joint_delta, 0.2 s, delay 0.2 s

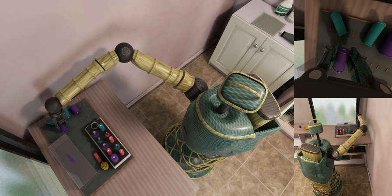R joints 120 29 50 70 121 67 94, 962 -230 70, 19 7 -98, -89 -42 -20, 37. Torso joints 413. Base. Camera 571 294 1212, -14 -45 -88, -97 25 3

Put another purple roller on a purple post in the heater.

R581519488610421445517492 B500500500
